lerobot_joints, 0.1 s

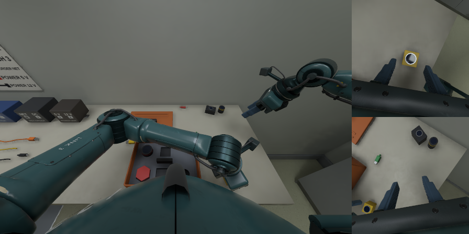R joints 90 75 -87 112 -85 69 -10, 461 -299 169, 29 29 -91, 72 -69 1, 52. L joints 68 -6 -91 109 -125 79 38, 250 -185 72, 10 -39 -91, -97 -24 0, 62. Torso joints 366. Base. Head 0 46. Camera 110 0 495, 70 0 -72, 0 -100 0
{"right_j1.pos": 90.1, "right_j2.pos": 75.1, "right_j3.pos": -87.0, "right_j4.pos": 112.0, "right_j5.pos": -85.2, "right_j6.pos": 68.7, "right_j7.pos": -10.3, "right_grip.pos": 47, "left_j1.pos": 67.9, "left_j2.pos": -6.0, "left_j3.pos": -91.0, "left_j4.pos": 109.2, "left_j5.pos": -125.0, "left_j6.pos": 79.4, "left_j7.pos": 38.3, "left_grip.pos": 57, "t1.pos": 366.4, "forward.pos": 0.0, "left.pos": 0.0, "turn_left.pos": 0.0, "pan.pos": -0.1, "tilt.pos": 45.9}

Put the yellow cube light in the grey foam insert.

{"right_j1.pos": 90.1, "right_j2.pos": 75.1, "right_j3.pos": -87.0, "right_j4.pos": 112.0, "right_j5.pos": -85.2, "right_j6.pos": 68.7, "right_j7.pos": -10.3, "right_grip.pos": 47, "left_j1.pos": 66.8, "left_j2.pos": -6.4, "left_j3.pos": -92.4, "left_j4.pos": 107.1, "left_j5.pos": -126.1, "left_j6.pos": 77.6, "left_j7.pos": 37.0, "left_grip.pos": 57, "t1.pos": 366.3, "forward.pos": 0.0, "left.pos": 0.0, "turn_left.pos": 0.0, "pan.pos": 0.0, "tilt.pos": 45.7}
